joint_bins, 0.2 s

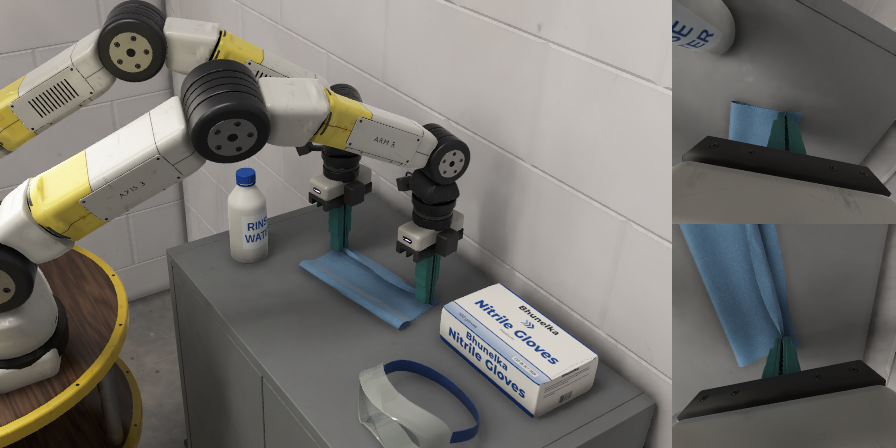R joints 24 48 13 68 -21 64 -106, 702 -359 922, 0 1 -100, 98 18 0, 2. L joints -35 56 -12 66 2 63 127, 663 -154 923, 0 0 -100, 98 18 0, 2. Camera -32 -1210 1736, 47 72 -52, 84 -54 1

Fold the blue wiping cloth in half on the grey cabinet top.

128 128 128 127 128 128 128 65 128 128 128 128 128 128 128 66
